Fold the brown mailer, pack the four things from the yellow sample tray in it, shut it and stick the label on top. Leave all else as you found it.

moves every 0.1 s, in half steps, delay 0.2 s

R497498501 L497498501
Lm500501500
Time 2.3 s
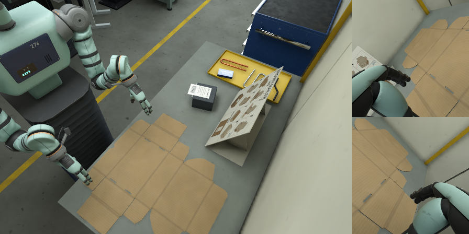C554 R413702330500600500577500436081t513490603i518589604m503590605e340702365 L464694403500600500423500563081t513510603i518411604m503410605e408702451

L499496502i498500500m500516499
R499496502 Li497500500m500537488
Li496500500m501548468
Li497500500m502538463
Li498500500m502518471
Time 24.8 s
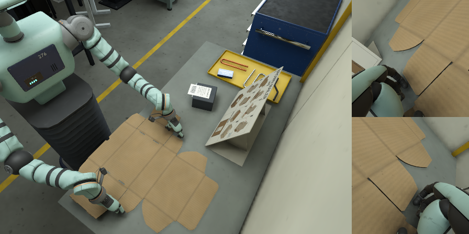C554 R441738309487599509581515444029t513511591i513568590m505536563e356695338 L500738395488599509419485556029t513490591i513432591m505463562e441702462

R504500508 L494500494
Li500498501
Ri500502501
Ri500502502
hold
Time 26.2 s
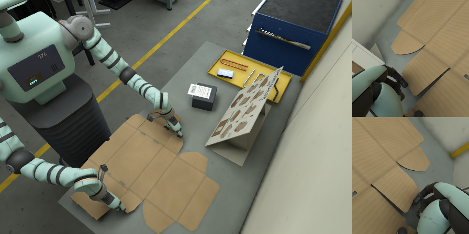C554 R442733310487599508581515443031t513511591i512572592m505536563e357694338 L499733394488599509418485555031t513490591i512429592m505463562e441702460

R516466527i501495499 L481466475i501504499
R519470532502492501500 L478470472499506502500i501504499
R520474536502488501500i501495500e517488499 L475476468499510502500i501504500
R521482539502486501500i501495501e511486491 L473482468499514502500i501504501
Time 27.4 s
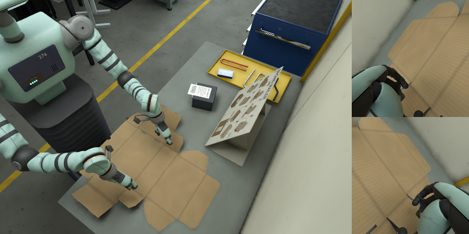C554 R454723328492600502592508462029t513511591i513568591m505536563e363691339 L487723376495600506432492573030t513490591i513432591m505463562e440700451

R514522521500486494500 L484520478495514496500
R511522518499486491500 L487522483495512496500
R507526517498488493500 L488526485493512496500
R506528515498488493500 L489528490493514496500
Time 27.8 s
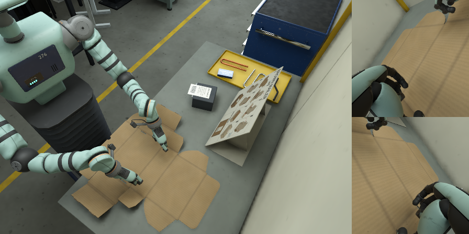C554 R457728332496600501596504471029t513511591i513568591m505536563e363691339 L485728371498600504438496579030t513490591i513431591m505463562e439701452

R505528510500488494500 L492528493494512498500
R503526505 L496526494496506499500
R501522504501498498500 L497524497
R499512504 L496512499
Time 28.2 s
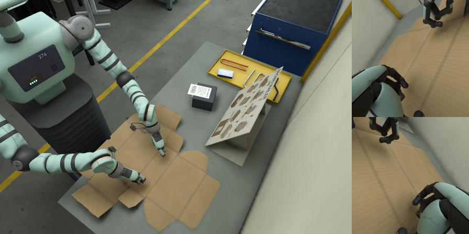C554 R459734334500600500597500478029t513511591i513568591m505536563e363692340 L483734369500600500445500583030t513490591i513431591m505463562e439702454

hold
hold
hold
R484470499 L496472513
R467444504 L489450526500502500500
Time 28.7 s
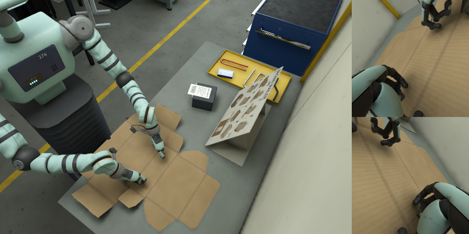C554 R459736334500600500598500478029t513511591i513568591m505536563e362693341 L483736369500600500445500583030t513490591i513431591m505463562e438703454

R450444523500496500500 L468448534500504500500
R435454544 L448456535500506500500
R424466563499502497500 L444470528502514501500
R417476578496508492500 L451482515502526501500
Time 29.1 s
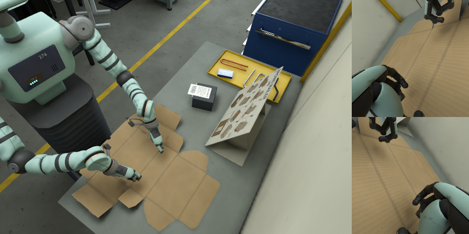C554 R449726339501600500598499480029t513511591i513569591m505536563e354697339 L477727375501600499447501585030t513490591i513431591m505463562e436705459

R416484588496516488500 L472498491502546501500
R413490596496522486500 L490512472501562503500
R415494596496522486500 L498516461499570502500
R418498595495520484500e428538571 L501516460499570502500
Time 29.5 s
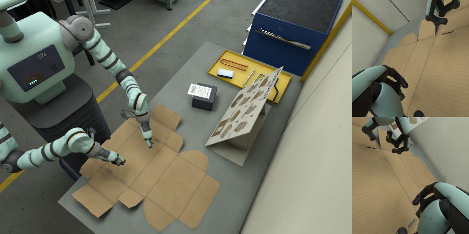C554 R431723357509599496595490469029t513511591i513569591m505536563e338709349 L470726374500600501476500597030t513490591i513431591m505463562e439703461

R426512589494514481500e426524551 L499516460500570500500
R438526579493508483500e432514534 L498514461498566499500
R463518547495504490500 L497506476497540501500
R488504517
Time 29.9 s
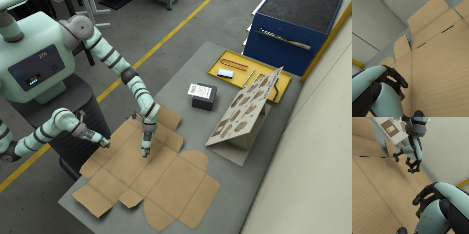C554 R416725376522597490588476460029t513511591i513569591m505536563e323715361 L471731365500600500528500596030t513490591i513431591m505463562e447695451

R499500504 L500498500500502500500
hold
L497496501
R498490499 L497490501
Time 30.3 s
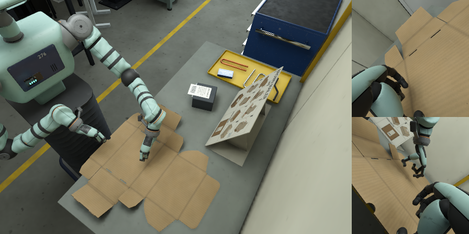C554 R415726378523597489588474460029t513511591i513569591m505536563e321715362 L471731364500600500534500594030t513490591i513431591m505463562e447694449

R499460496 L497456501
R505432485502500501500 L499422502500498500500
R516440459504502506500e547496492 L509422511502488501500
R528464429506506513500e557482449 L522440524504474501500
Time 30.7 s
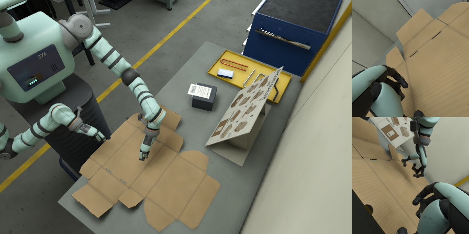C554 R415721377523597489588475460029t513511591i513569591m505536563e324716364 L471725364500600500533500594030t513490591i513431591m505463562e450692449

R537484407508508515500e556476440 L534466537506456502500e509502530
R543492396508508515500e551474449 L547486549508442503500
R544496392508508515500e551474456 L551494557508434503500
R542494392510508516500e551468456 L552496559508432503500
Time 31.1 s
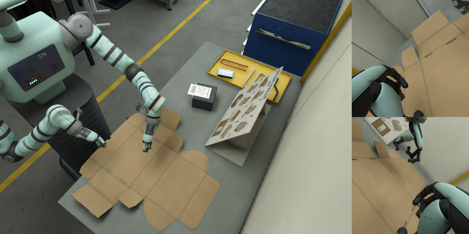C554 R423715357512599495588487454029t513511591i513569591m505536563e335711354 L478714372498600504502496600030t513490591i513431591m505463562e452691456

R542494394510508516500e552462452 L552498559509434503500
R542496392508508515500e552454450 L552498559509432503500
R543498390508508515500e554448451 L553498557510432501500
R542498394508508515500 L551498557510436501500
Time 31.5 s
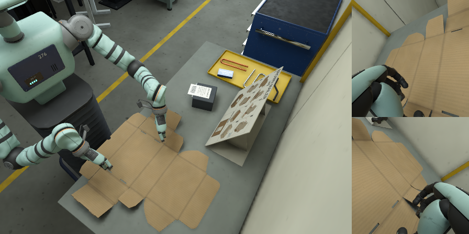C554 R432714337500600501586500449029t513511591i513569591m505536563e347703344 L489714383493600507459491591030t513490591i513431591m505463562e453692465

R537506403506508515500 L544506551508444501500
R530516417504508512500 L535520541506454500500
R516538451 L518542523504474501500
R504558482500502500500 L504560508502490501500
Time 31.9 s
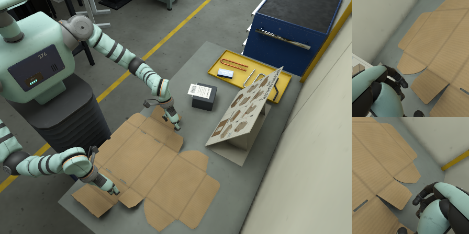C554 R441716313487599509582516445029t513511591i513569591m505536563e358691335 L500717396488599509421485559030t513490591i513431591m505463562e453692468

R497568497 L497564503
R497566501 L496560501
R501544509498500499500 L492538491
R508516515 L488514485
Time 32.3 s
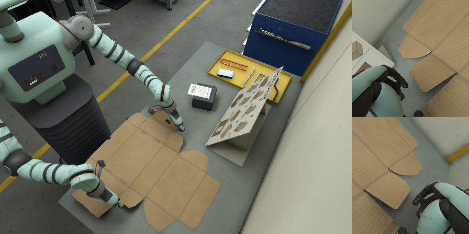C554 R442730311487599510581516444029t513511591i513569591m505536563e357693336 L501731397487599509418484556030t513490591i513431591m505463562e450695469

R508494515 L488492485
R506482515 L489480488
R507476517 L486474485
R510472520 L484472480500502500500
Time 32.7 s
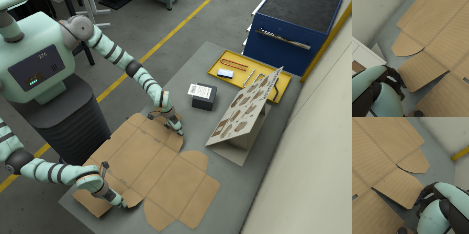C554 R444732313487599509581516444029t513511591i513569591m505536563e358693337 L499732394487599509418484555030t513490591i513431591m505463562e449696467

R515472524500496500500 L480472477500504500500
R516476527500492500500 L479474474500508500500
R518478529500490500500e515486494 L478478472500512500500
R517482531499486497500e513486494 L478482470499514497500
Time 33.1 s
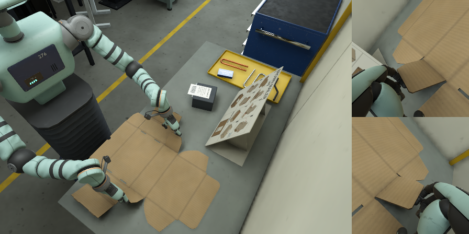C554 R447726318487599508583515446030t513511591i513569591m505536563e361692339 L496726389488599509420485557030t513490591i513431591m505463562e450695463

R519488532497484495500e510492501 L477488469497516497500
R518490533497484495500 L477490469495516496500
R517496531497486495500i500499500 L478494472496514494500
R516500528498486493500 L479498474496514494500i500501501
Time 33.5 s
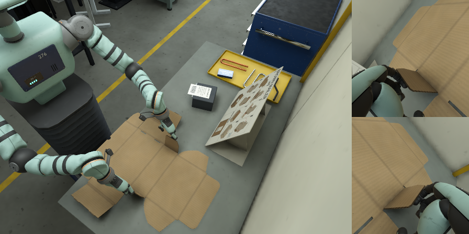C554 R452723325489599505588512455030t513511591i513569591m505536563e363690339 L491723382491599508426488566030t513490591i513431591m505463562e449695460

R516504528498484493500 L479506474495514496500
R516510528498484493500e505496497 L478512472495516496500
R516516527496484492500e501492490 L479516474494516494500
R515524524496484492500e502496494 L482522477494516494500
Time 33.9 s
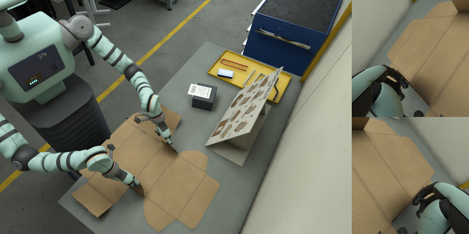C554 R455725330493600503593508463029t513511591i513568592m505536563e364691340 L488725377495600506432492573030t513490591i513432592m505463562e448696459

R513528519499484491500 L485528480493516496500i500500499
R508532515501486492500 L488532485493516496500
R505534510499490496500 L490534491494510498500i500499499
R502532507499494497500i500501500 L493532496498506499500i500499500
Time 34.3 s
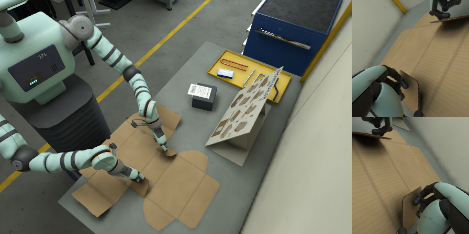C554 R459731335498600500597502475029t513511591i513568591m505536563e363691339 L485731372499600502442498581029t513490591i513432592m505463562e447697459

R499518504 L497518497
Ri500501500
Ri500501500
hold
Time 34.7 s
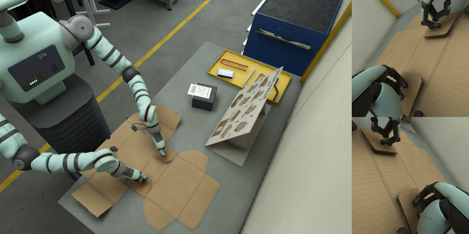C554 R460736336500600500598500478029t513511591i513568591m505536563e363692340 L484736371500600500445500584030t513490591i513432591m505463562e446698459

R496494501 L497494503
R485470501 L494472513
R469448504 L488450523i500499500
R451446522500496500500 L468448532500502500500
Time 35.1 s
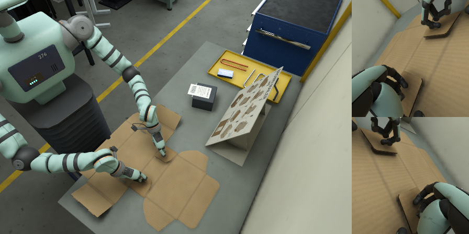C554 R459734336500600500598500478030t513511591i513569591m505536563e362692340 L484734372500600500445500584030t513490591i513431591m505463562e446698460

R435454544 L450458536500506500500
R424466563499502497500 L444470530500514500500i500500501
R417476578498508493500 L451482515502526501500
R414484587497516489500 L472498491501546503500i500501500
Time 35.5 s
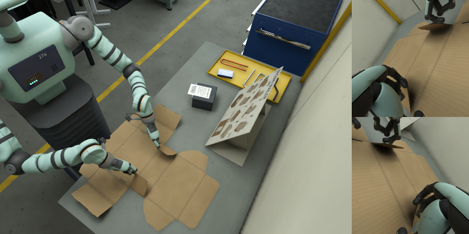C554 R446724344502600499598498479030t513511591i513569591m505536563e351698339 L475725378501600499450501586030t513490591i513431591m505463562e445700468

R412490593496522486500 L491512470501562503500
R413494596494522485500e432550570 L498518461500568500500
R418500595495520484500e432540570 L499516460500570500500
R428514590496514482500e431530557 L499516460499570502500
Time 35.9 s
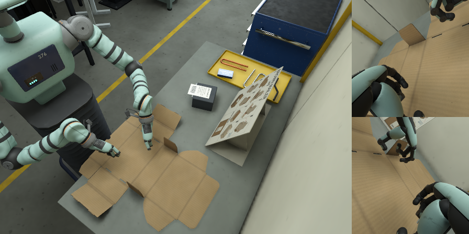C554 R428722364512599494593487466030t513511591i513569591m505536563e336710351 L471727373501600500489500599030t513490591i513431591m505463562e450695465

R439524581494508481500e437518538 L498514461497566501500
R463516549 L497506476498540499500
R486504516499500497500 L499498491500514500500
R497500503500500500500
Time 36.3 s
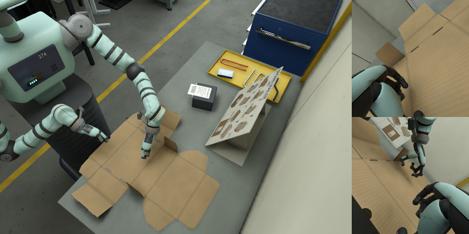C554 R416726379523597489588474460030t513511591i513569591m505536563e323715360 L471731366500600500532500595030t513490591i513431591m505463562e453690454

hold
R497504501499500497500 L497500501
R497534503496500488500 L497518503
R497566503490502480500 L497536503
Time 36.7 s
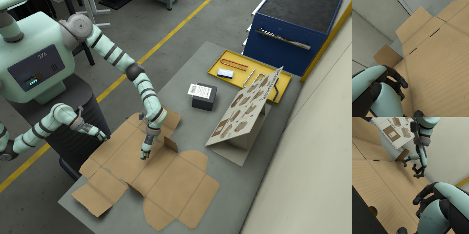C554 R416728380525596488587472460030t513511591i513569591m505536563e323715360 L471732366500600500534500594030t513490591i513431591m505463562e453689453

R503564497490500478500e484492472 L497538501
R514544490493500483500e502492473 L497532501
R527520482 L499518502
R535500476 Lt499500500
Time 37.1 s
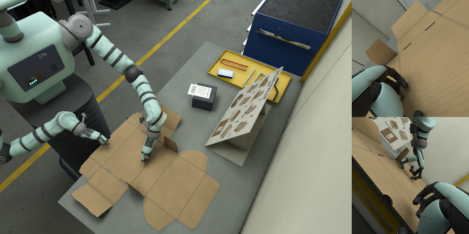C554 R418739379537591482583459462030t513511591i513569591m505536563e319713355 L471738366500600500533500594030t514490591i513432591m505463562e451692453

R527486484
R511476493
R503468497503500505500 L499510502500502500500
R505466497505500510500 Li500500501
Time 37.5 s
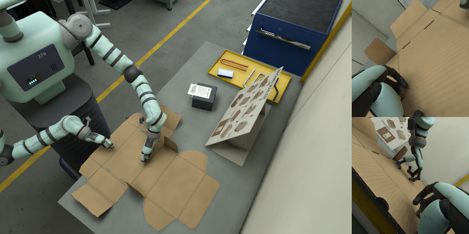C554 R423737375538591482582458462030t513510591i513569591m505536563e323713353 L471738366500600500533500594030t513489590i513431591m505463562e451691452

R508464494506500513500t499500500 Lt499501501
R513462492506498513500e528498499
R519462487506500513500e536496499
R525462481506502515500
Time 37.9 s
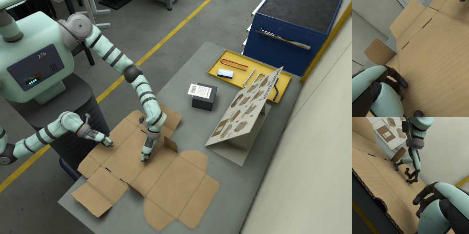C554 R424731375530594486586467461031t513509591i513569591m505536563e327713354 L471738366501600500534500594030t513489591i513431591m505463562e451691452

R535466478506502515500 Lt499502500
R542470474506502515500e558484492
R546474469503506509500t500503499e559476475 L499516504
R549480466501510503500t500504498e552478477
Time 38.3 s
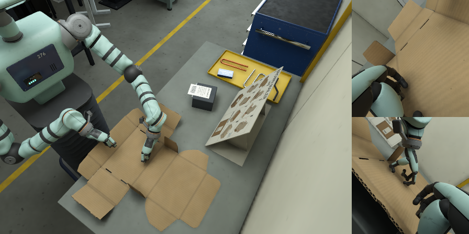C554 R430724370520597490588478458033t512508591i513569591m505536563e337711354 L471738366501600500534500594029t512489591i513432591m505463562e451691452

R549492466502510501500e547474471 Lt501502501
R547504465500510500500e541472471
R543514466499512497500t501502499e531478483 Lt501503501
R537522470497512495500t501502499
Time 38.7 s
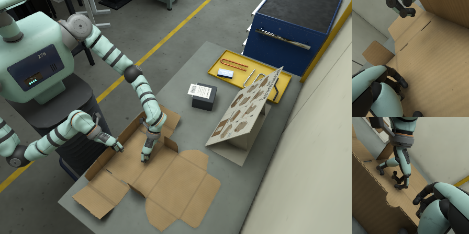C554 R441723362518598490585479451030t512511590i513569591m505536563e347706348 L471738366501600500534500594029t512489591i513432591m505463562e451691452

R531528477496510494500
R525532481496508494500
R518532485496506494500t500499500
R515534486496504494500
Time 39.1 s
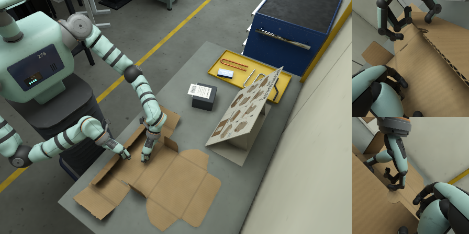C554 R447728357521597486580475446028t512513590i513569591m505536563e351704348 L471738366501600500534500594030t511490591i513431591m505463562e451691452

R512532489t501498500
R510534489t502497501 Lt503503500
Lt504503500i500500501
R508530488t503495501
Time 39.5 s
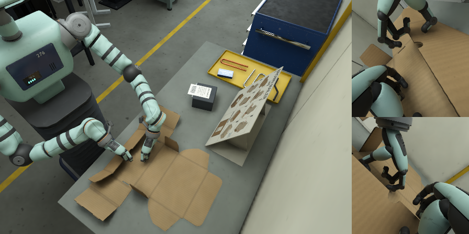C554 R448729357522596485579473445027t511513589i513569591m505536563e352703348 L470738367501600500534500594031t510490591i513431591m505463562e451691452

R496508499501496503500t504495501 Lt505502499
R480484510503490505500t504495501e484502486 Lt505502499
R466462527503478505500t503495501e472506489
R452450537504470506500t501499500e467508491 L499508504t502501499i499498501
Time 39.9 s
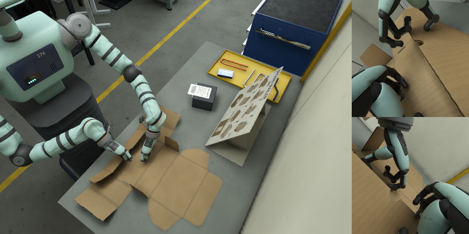C554 R445727359519597488583477449031t514509591i513569591m505536562e350704347 L471738366501600500534500594031t515491591i513432591m505463562e451691452

R442444535505468510500t499501500e471506486 L494486506t500500499
R436444529506470515500e478500484 L486462510499502502500
R430450515505468516500 L465456524500508500500t498499500
R423456498503468516500t499501500 L441470539500514500500i500501499
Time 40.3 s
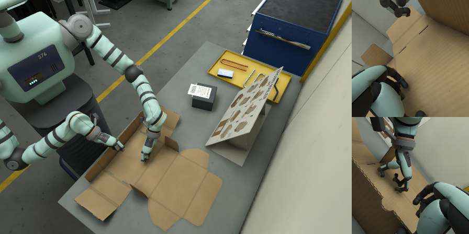C554 R435717365514599495593485467031t514509591i513569591m505536562e345705345 L471735367500600500535500594032t515491591i513430592m505463562e452691454

R411466477501466515500 L427480549499518502500e489522551
R404474458501462517500 L424484553499520502500
R403478449501462517500 L424486551500522500500
R404480447501462517500 L429488548502520501500t499500500
